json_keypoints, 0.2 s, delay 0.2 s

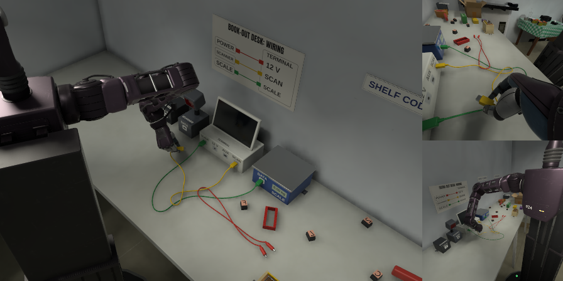R 240 -442 87, 6 -51 -86, -94 25 -21, 5, tips 13 27 104, 14 51 105, 5 38 53, -8 37 47, -18 35 43. Base. Camera -829 -165 1139, 69 -27 -68, -35 -94 1
{"arm": {"points": [232.8, -380.5, 190.3, 251.3, -444.8, 89.9, 228.1, -438.5, 84.6], "thumb": [13.2, 27.4, 104.2], "index": [13.8, 51.5, 104.8], "middle": [5.4, 37.6, 52.9], "ring": [-8.1, 36.6, 47.0], "little": [-18.3, 34.8, 43.0]}, "base": [0.0, 0.0, 0.000]}

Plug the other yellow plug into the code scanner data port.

{"arm": {"points": [293.4, -397.7, 187.7, 321.8, -449.6, 82.8, 302.2, -453.2, 81.2], "thumb": [15.1, 43.3, 98.4], "index": [16.0, 35.6, 98.9], "middle": [5.4, 37.6, 52.8], "ring": [-8.2, 36.7, 46.7], "little": [-18.0, 34.8, 43.0]}}
